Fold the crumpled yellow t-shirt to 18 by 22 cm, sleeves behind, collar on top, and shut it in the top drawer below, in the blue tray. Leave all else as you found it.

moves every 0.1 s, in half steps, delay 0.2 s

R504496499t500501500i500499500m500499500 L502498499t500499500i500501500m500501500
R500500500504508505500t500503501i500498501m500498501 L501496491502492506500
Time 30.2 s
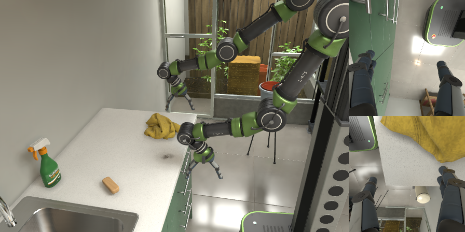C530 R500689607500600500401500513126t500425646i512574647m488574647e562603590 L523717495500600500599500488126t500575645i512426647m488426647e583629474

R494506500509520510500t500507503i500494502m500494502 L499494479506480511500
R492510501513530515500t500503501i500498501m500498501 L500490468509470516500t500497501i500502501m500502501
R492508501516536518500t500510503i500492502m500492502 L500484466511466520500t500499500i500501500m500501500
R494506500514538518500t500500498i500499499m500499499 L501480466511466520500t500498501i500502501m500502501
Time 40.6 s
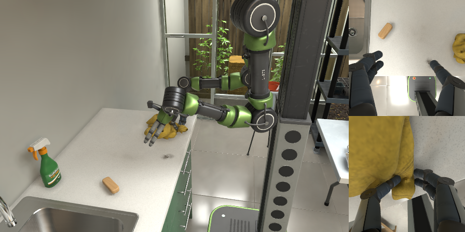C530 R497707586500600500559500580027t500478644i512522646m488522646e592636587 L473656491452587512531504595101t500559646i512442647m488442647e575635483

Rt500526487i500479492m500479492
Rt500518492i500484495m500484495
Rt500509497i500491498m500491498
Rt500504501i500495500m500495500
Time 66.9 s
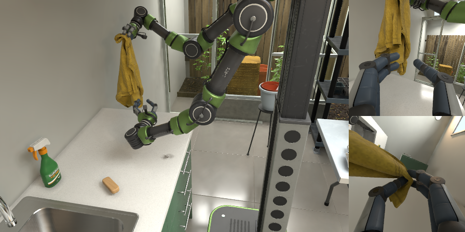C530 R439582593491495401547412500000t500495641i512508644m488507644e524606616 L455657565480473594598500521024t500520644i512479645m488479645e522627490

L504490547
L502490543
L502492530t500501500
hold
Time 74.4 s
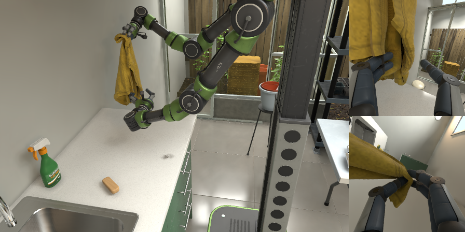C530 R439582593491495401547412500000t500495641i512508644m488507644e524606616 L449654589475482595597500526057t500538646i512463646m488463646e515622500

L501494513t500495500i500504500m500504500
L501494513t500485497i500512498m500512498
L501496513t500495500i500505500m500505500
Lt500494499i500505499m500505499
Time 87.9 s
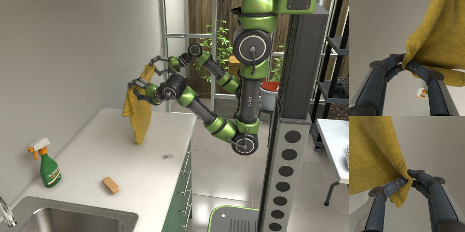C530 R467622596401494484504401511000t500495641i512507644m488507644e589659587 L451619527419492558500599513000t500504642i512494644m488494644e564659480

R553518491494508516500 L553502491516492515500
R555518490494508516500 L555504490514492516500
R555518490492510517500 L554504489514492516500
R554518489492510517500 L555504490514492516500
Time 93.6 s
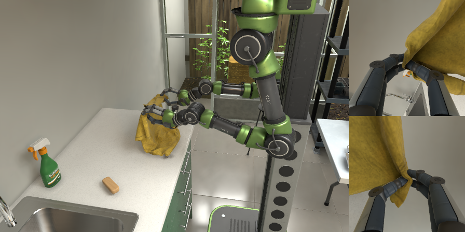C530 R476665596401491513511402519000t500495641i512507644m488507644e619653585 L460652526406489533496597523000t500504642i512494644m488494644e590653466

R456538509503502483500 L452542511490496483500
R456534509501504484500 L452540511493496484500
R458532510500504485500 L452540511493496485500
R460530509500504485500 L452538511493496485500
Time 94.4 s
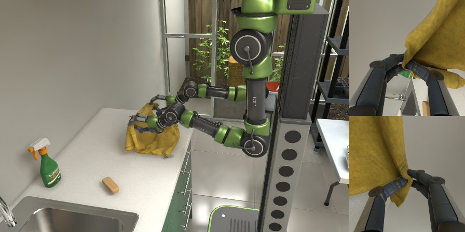C530 R461679600402510517493402518000t500495641i512507644m488507644e600658586 L443667530405510530514598513000t500504642i512494644m488494644e571658475

R462522508500504487500 L450538512496496486500
R464524508500504485500 L450538512495496489500
R464524508500502485500 L452538511495496489500
R462522508499502487500 L453536513494496487500
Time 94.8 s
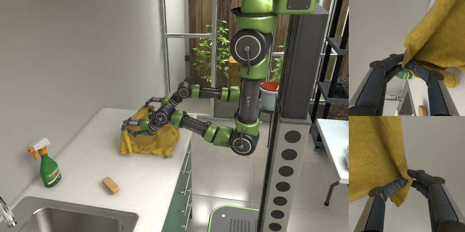C530 R454683601403517519486403519000t500495641i512507644m488507644e591659587 L433674532405518527521597511000t500504642i512494644m488494644e561659480

R462522508499504487500 L452536511496496486500
R462520508499504487500 L450534512494496487500
R461518507499504487500 L449534512494498487500
R461516507499502487500 L447530513495498489500
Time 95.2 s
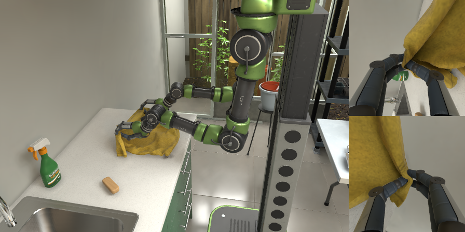C530 R447688603405525520479404520000t500495641i512507644m488507644e582659588 L424681534406525524528596508000t500504642i512494644m488494644e551658484

R460514509499502487500 L447528513497500488500
R460510509499500487500 L446524511497500488500
R460508509497500488500 L446522511499500487500t500478486
R460506509497500488500 L444520512499500487500
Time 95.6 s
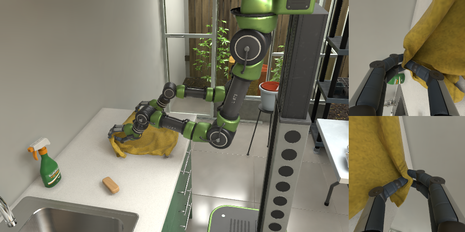C530 R440692605408533522472406521000t500495641i512507644m488507644e572658589 L415687537408533522535594506000t500504642i512494644m488494644e540656489

R460506509497500488500 L444520512497500488500
R460504509497500488500 L444518512497500488500
R462504508498500490500 L447518513498500490500
R474502505 L464512508
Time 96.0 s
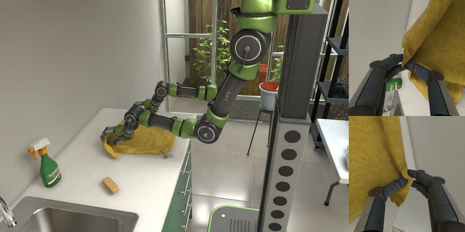C530 R432693606411539521465409523000t500495641i512507644m488507644e562656590 L405692539411539522541591504000t500504642i512494645m488494644e528652494

L484504503498500496500
hold
hold
hold
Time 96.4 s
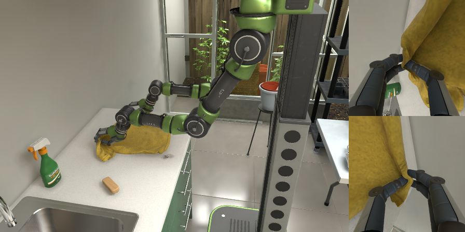C530 R427695608412544521461411524000t500495641i512507644m488507644e555654591 L397695541413544521545589503000t500504642i512494645m488494644e519648497

hold
hold
hold
hold
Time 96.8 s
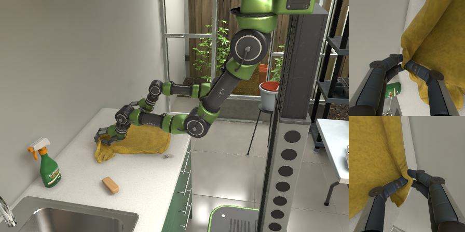C530 R427694608412543521461411524000t500495641i512507644m488507644e555654591 L398694541413544521546589503000t500504642i512494645m488494644e519647497

hold
R500506500497500488500 L498506501497500488500
R496514502496500476500 L495512502496500477500
R496520502494500468500 L490516502495500469500
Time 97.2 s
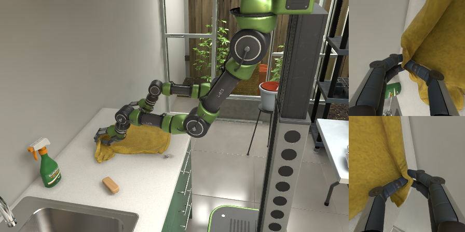C530 R427694608412544521461411524000t500495641i512507644m488507644e555653591 L397694541413544521546589503000t500504642i512494645m488494644e519647497

R500522500493500466500 L492518501493500466500
R507518497492500468500 L496514500492498468500
R515514493490502469500 L502512499494498468500
R523510492490502469500 L508510499495498469500
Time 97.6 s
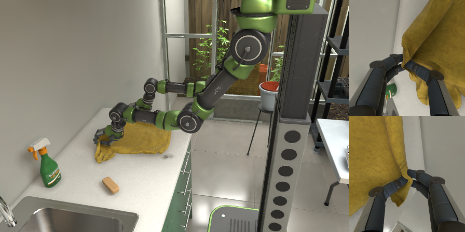C530 R426698608421558519448419527000t500495641i512507644m488507644e548650592 L396698541421558519559581500000t500504642i512494645m488494644e511642499

R525508493491504471500 L511510500497498469500
R527510492491502471500 L511510500495496469500
R524510491491502471500 L509510500495496469500
R526510490490502469500 L509510500494498468500
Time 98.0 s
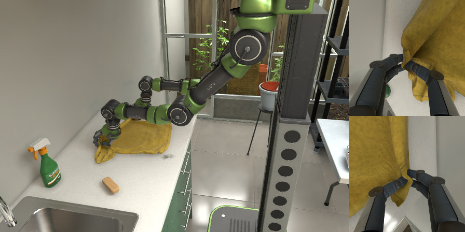C530 R429701607433572516434432532000t500495641i512507644m488507644e542648593 L397701541433572516573568498000t500503642i512494645m488494644e502635502

R524508491492502468500 L510510498495500469500
R518506492495500478500 L510504498496500477500
R511502495497500488500
hold
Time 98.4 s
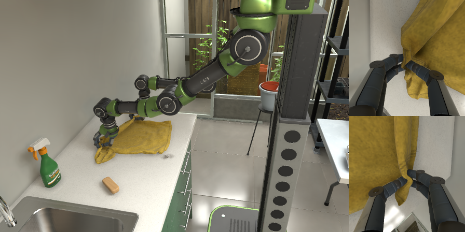C530 R434703605447584513424446536000t500495641i512507644m488507644e536644594 L398703541447584513585553497000t500503642i512494645m488494644e491623506

hold
hold
hold
hold
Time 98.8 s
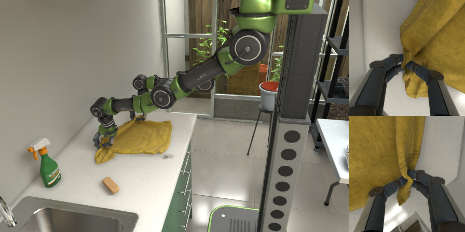C530 R435704604451587512421451537000t500495641i512507644m488507644e535643594 L399704541452587512587549497000t500503641i512494645m488494644e488619507

hold
Rt500517491i500485493m500485493 Lt500481488i500518491m500517491
Rt500512494i500489495m500489495 Lt500491496i500509496m500509496
R502498499t500510495i500491496m500491496 L505496498t500507503i500496501m500495501
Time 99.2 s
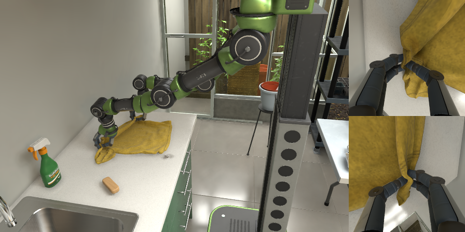C530 R435704604451587512421451537000t500495641i512507644m488507644e535643594 L399704541452587512587549497000t500503641i512494645m488494644e488618507

Rt500502499i500497499m500497499 Lt500513504i500492502m500491502
Rt500493503i500505501m500505501 Lt500514504i500491502m500490502
Rt500489504i500507502m500507502
Rt500489504i500507502m500508502 Lt500503500i500497500m500497500
Rt500493502m500505501
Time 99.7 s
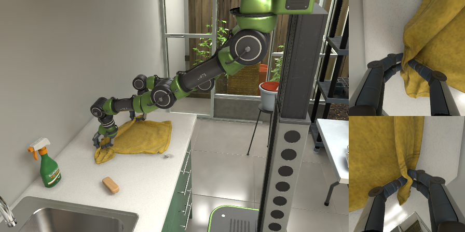C530 R435704604451587512421451537000t500493642i512509645m488509645e535643594 L399704541452587512587549497009t500514645i512487646m488487646e488618507

Rt500494500i500505500m500505500 Lt500502500i500497500m500497500
R502496499t500497500i500504500 Lt500503500i500497500
hold
Lm500499500
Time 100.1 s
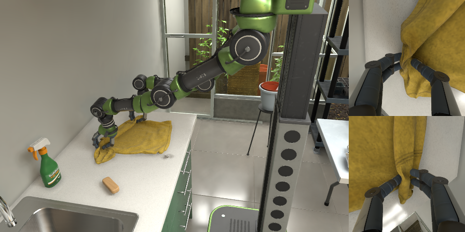C530 R435704604451587512421451537016t500482646i512516647m488516646e534643594 L399704541452587512587549497016t500517645i512484647m488484646e488618507

Rt500496500i500504500m500504500 L505494498t500504500i500496500m500496500
hold
hold
hold
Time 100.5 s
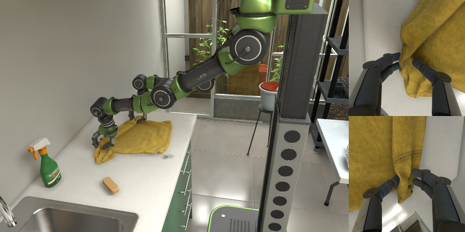C530 R435704604451587512421451537024t500479646i512520647m488520646e534643594 L399703541452587512587549497024t500521645i512480647m488480647e488619507

Rt500496500i500504500m500504500 Lt500504500i500496500m500496500
R503498501
hold
hold
R504490500499502503500t500498500i500503500m500503500 L505488498501500502500t500502500i500497500m500498500
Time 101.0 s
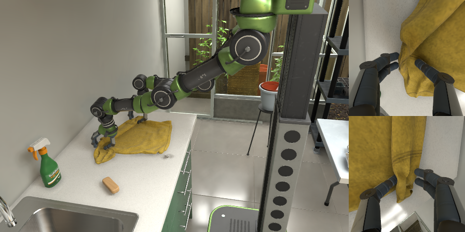C530 R435704604451587512421451537033t500474646i512524647m488524646e534643594 L399703541452587512587549497034t500526645i512476647m488475647e488619507

R507476501497504503500t500498500 L510476493502498504500m500498500
R511464504496508506500t500496500i500504500m500504500 L516464491505496506500t500504500i500496500m500496500
R513460505496510506500 L519458489506494508500t500503500m500497500
R513458505496510506500t500496500i500504500m500503500 L518456487506494508500t500504500i500496500m500496500
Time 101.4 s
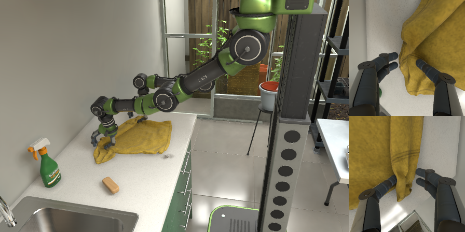C530 R435701605450586511422450538038t500472646i512527647m488527646e535644594 L399701541451586512587550498038t500528645i512473647m488473647e490622506

R511456504496510506500 L517456488506494508500
R511458504496510506500t500497500i500504500m500504500 L515458489506494508500t500503500i500496500m500496500
R511460504494510507500 L515458489505494506500
R509466505496508506500t500498500 L513466490504494505500t500502500
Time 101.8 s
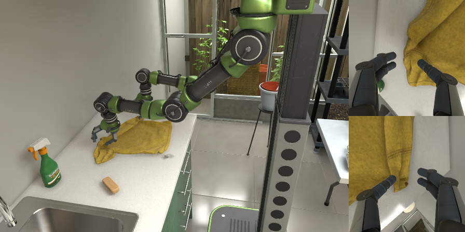C530 R437694606448584513427448544045t500468646i512531647m488530646e539646594 L402694539446583513584554503046t500532645i512469647m488469647e498632502

R506478504 L508478494
R504490500
hold
hold
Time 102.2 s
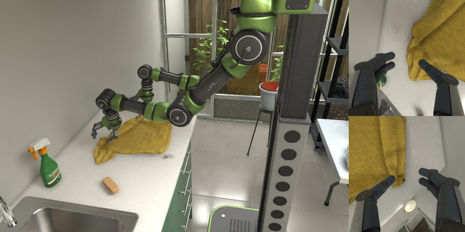C530 R438689606446583513430447548050t500466646i512533647m488533646e541647594 L403689537444581514583556507050t500534645i512467647m488467647e502636500

hold
hold
R504498498 L504496498
R505496498 L505496498
hold
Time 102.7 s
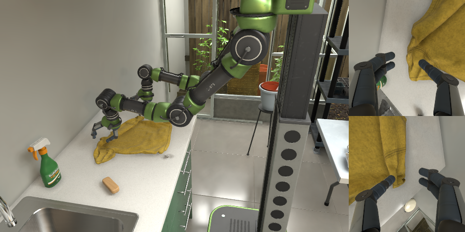C530 R438689606446583513430447548050t500466646i512533647m488533646e541647594 L403689537444581514583556507050t500534645i512467647m488467647e502636500

hold
hold
R511496510496512500500 L509498487504486500500
R520496520491526500500t500499500m500501500 L517498475508472499500t500501500m500499500
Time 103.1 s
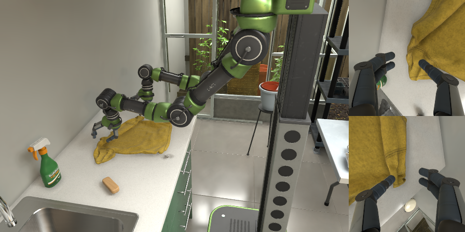C530 R438689606446583513430447548050t500466646i512533647m488533646e541647594 L403688537444581514583556507050t500534645i512467647m488467647e503636500

R528494527489534500500 L525498462511462495500
R533494529488538499500i500501500 L528496461513460494500i500499500
R535494528488538499500t500499500 L530498460512460492500t500501500
R536494525486540498500m500501500 L532498459512460492500m500499500
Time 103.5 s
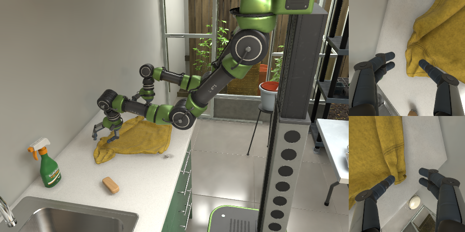C530 R441688609448584516437449558051t500466646i512533647m488533646e543648595 L405688534443582509581555520051t500534645i512467647m488467647e505639498

R536494525486540498500i500501500 L535498462511460491500i500499500
R539494522486538498500t500499500i500501500m500501500 L538498463513460490500t500501500i500499500m500499500
R540494519487538495500 L541498464513460490500
R541494517487536495500t500499500i500501500m500501500 L543498465513460490500t500501500i500499500m500499500
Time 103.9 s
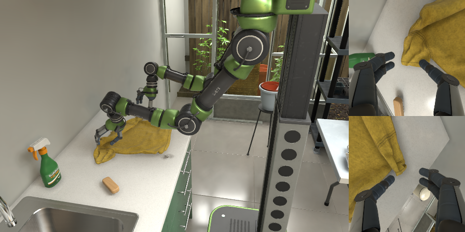C530 R447687614453586521452455575052t500465646i512534647m488534646e547650596 L411688526446584502576548543052t500535645i512466647m488466647e511643494

R542494514484536494500i500501500 L547496468513462490500i500499500
R542494514484536494500t500499500m500501500 L548494470514462487500t500501500m500499500
R543492513484538494500i500501500 L552494470514462487500i500499500m500499500
R544494511484538494500t500499500i500501500m500501500 L553494472513462485500t500501500i500499500
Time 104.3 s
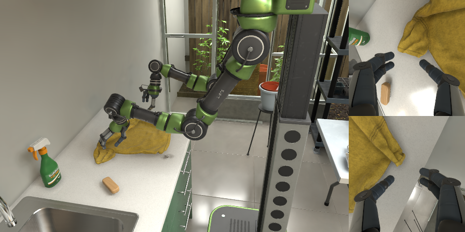C530 R454687617461589524470463588053t500464646i512535647m488535646e552652597 L418688520452587496566540564053t500536645i512465647m488465647e516647491

R545492508481538493500t500499500 L558492474515462484500t500501500m500499500
R548492504481536493500t500499500i500502500m500502500 L559490475515462484500t500501500i500498500m500499500
R548490504481536491500t500499500i500501500m500501500 L562488476515462484500t500501500
R549490502482536490500t500499500i500501500m500501500 L563488480514464483500t500501500m500498500
